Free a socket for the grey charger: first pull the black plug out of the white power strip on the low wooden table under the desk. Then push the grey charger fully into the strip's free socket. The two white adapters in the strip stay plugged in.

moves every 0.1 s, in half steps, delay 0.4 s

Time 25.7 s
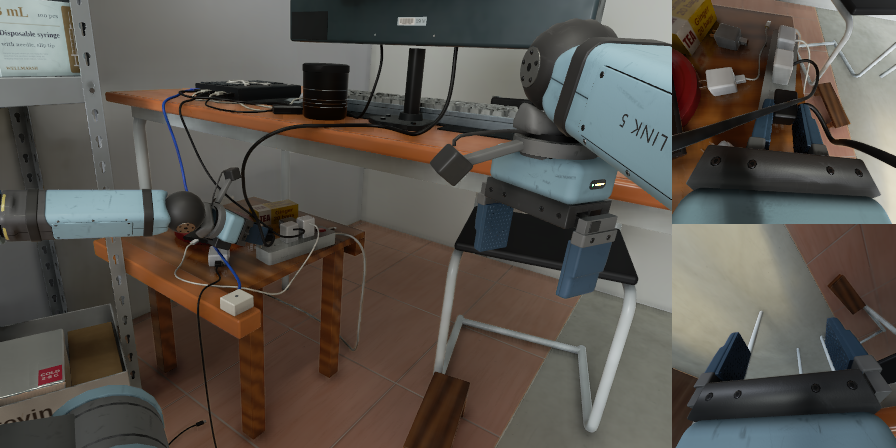C520 R550546350500600500459500591094e550517252 L463592474566546560567500426026e343558401

L492530488e500512477
L496524495e503510487
L499516498498500501518e504506493
L500510500e503504495
L501504502499500498500e501502498
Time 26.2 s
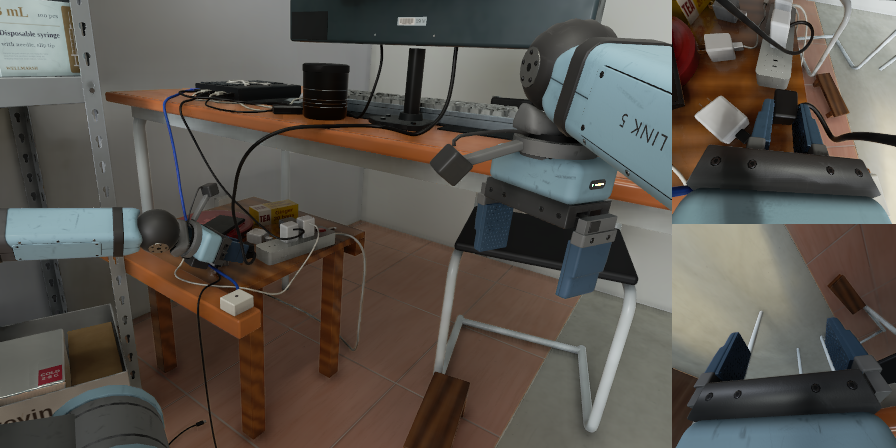C520 R550546350500600500459500591094e550517252 L457598464566546560567500426026e339561390

hold
hold
hold
hold
hold
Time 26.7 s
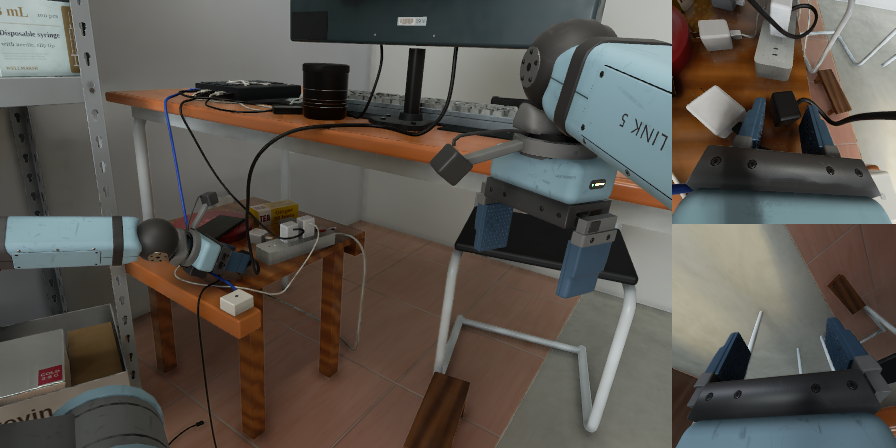C520 R550546350500600500459500591094e550517252 L456601463565546560567500426044e339562389

L493500496
L488494493501498496500
L485484490
L484474488499498496486
L494462502495492491500
L510452522492484486500
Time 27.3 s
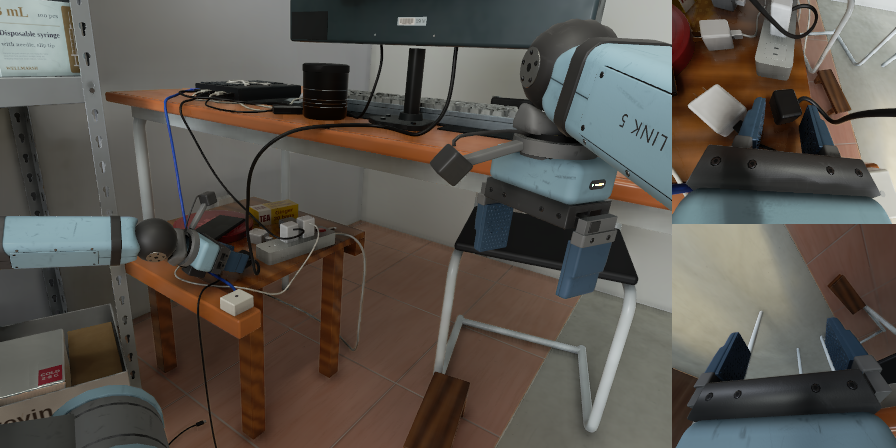C520 R550546350500600500459500591094e550517252 L455600463565546560568500426044e338562388

L529446544489478482500e548534501
L544444560488472480500
L555454570487468483500
L558464575487468489500
L557478578487468497500e623538532
